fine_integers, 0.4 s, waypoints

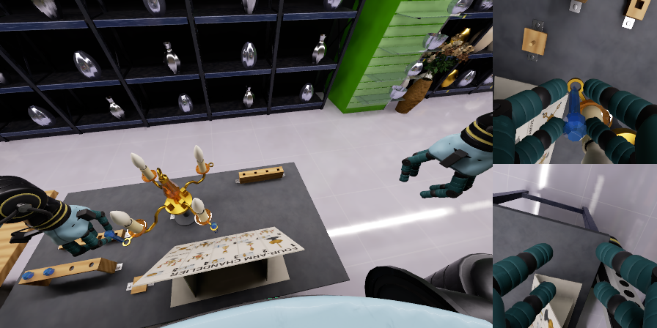R 275 -468 400, 0 0 -100, -96 -27 0, 33, tips 18 -25 131, 19 24 131, -19 24 131, -19 -24 131. L 336 362 256, 0 -2 -100, 97 26 0, 11, tips 18 14 131, 19 -14 131, -19 -16 131, -19 16 132. Base. Head -10 50. Camera 127 -13 738, 63 -11 -77, -17 -98 0
27523,-46844,40033,25074,-18915,30,3261,1838,-2464,13095,1857,2417,13087,-1857,2406,13104,-1857,-2445,13129,33637,36201,25610,19044,24799,-252,1147,1849,1407,13118,1857,-1360,13074,-1857,-1597,13135,-1857,1593,13155,0,0,0,-1738,8737

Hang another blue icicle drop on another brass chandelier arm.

27519,-46851,40026,25072,-18912,34,3317,1809,-2474,13106,1857,2516,13073,-1857,2419,13106,-1857,-2438,13133,33719,36033,20850,19050,24816,-269,1175,1850,1414,13071,1857,-1390,13085,-1857,-193,12636,-1857,195,12657,-2,8,1,-1733,8738
